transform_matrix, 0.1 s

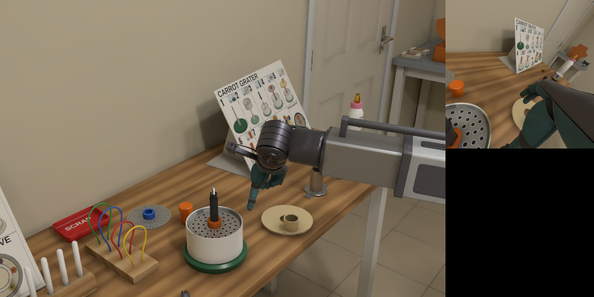R 713 123 1025, 20 10 -97, 40 -91 -1, 93, tips 15 -9 122, 23 103 119, 6 96 123, -8 32 78, -18 32 70. Base. Camera 131 945 1635, 57 -69 -44, -77 -63 -2
matrix: 0.892 0.405 0.202 0.713 0.391 -0.914 0.104 0.123 0.227 -0.014 -0.974 1.025; gripper: 0.093; thumb: 0.015 -0.009 0.122; index: 0.023 0.103 0.119; middle: 0.006 0.096 0.123; ring: -0.008 0.032 0.078; little: -0.018 0.032 0.070
base: 0.000 0.000 0.000

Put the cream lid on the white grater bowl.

matrix: 0.892 0.405 0.202 0.713 0.391 -0.914 0.105 0.122 0.227 -0.014 -0.974 1.025; thumb: 0.015 -0.010 0.122; index: 0.023 0.104 0.119; middle: 0.006 0.104 0.123; ring: -0.008 0.032 0.077; little: -0.018 0.033 0.070
